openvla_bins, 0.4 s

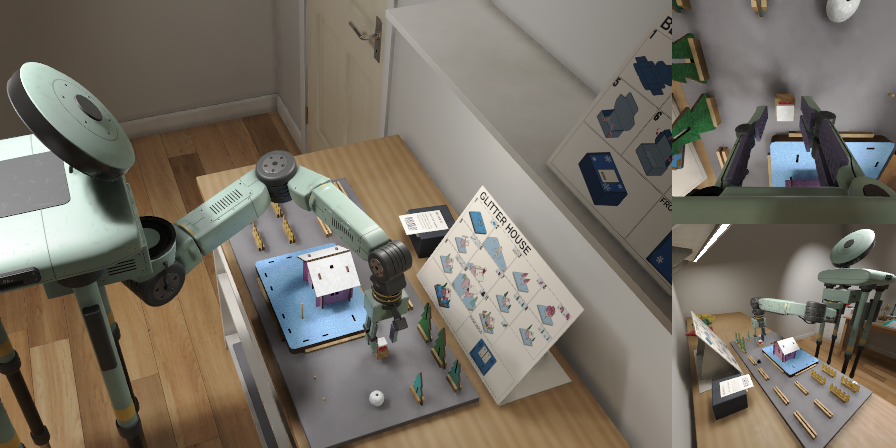R 105 257 1696, -2 74 67, -93 23 -28, 42. Base. Camera 1405, 2 -74 -67

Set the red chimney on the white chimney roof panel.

127 131 131 128 129 129 23 128 128 128
